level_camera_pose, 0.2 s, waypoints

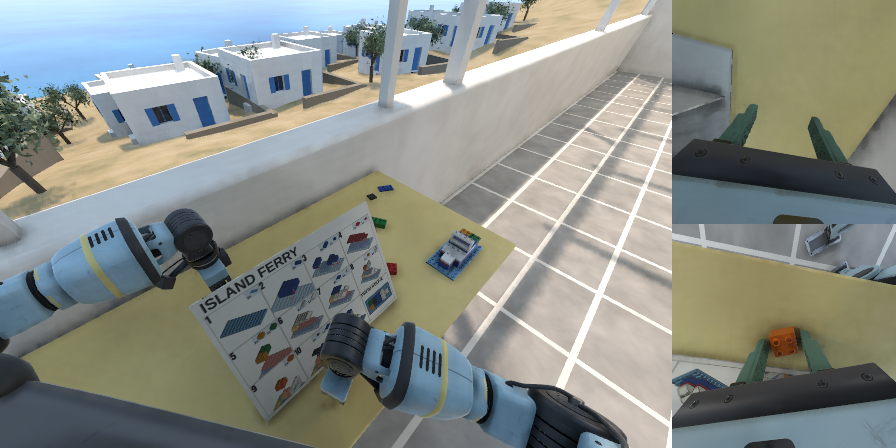R 17 627 164, 0 100 1, -44 0 -90, 46. L -291 560 351, 0 100 0, -68 0 74, 72. Base. Head 10 44. Camera 646, 0 69 72, 100 0 0
R504657291500600501456500410046 L427640338500600500432500574072 B500500500 E500500

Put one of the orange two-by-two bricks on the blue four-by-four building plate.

R504657291500600501456500410008
